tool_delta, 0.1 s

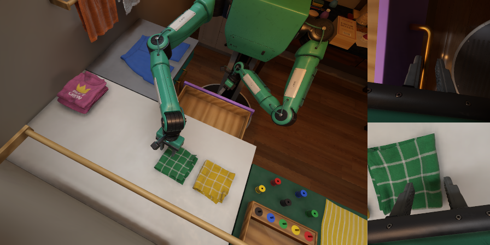R 0 811 309, -7 98 -17, -87 2 50, 50. L 317 955 764, -46 84 -29, 38 48 79, 24. Base. Camera 1664, 8 87 49, 100 -9 0

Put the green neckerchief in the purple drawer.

R500500500 L500499495490500497500 B500500500
